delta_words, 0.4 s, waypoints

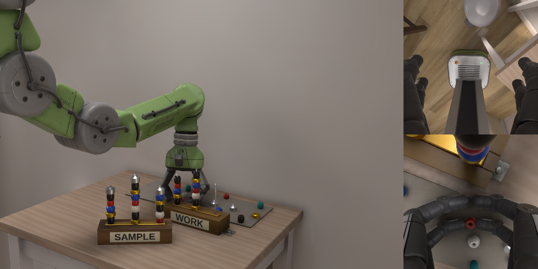R -35 427 1038, -2 99 -15, -99 0 12, 1, tips 18 -9 131, 18 8 130, -18 13 131, -18 -15 131. L -562 266 1033, 0 100 0, 98 0 18, 126, tips 18 74 147, 18 -74 147, -18 -74 147, -18 74 147. Base. Camera 1253, 1 23 97, 100 -3 0

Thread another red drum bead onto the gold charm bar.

R up 11 close 1t500502499i500496499m500497498r500502498 L right 0 B500500500
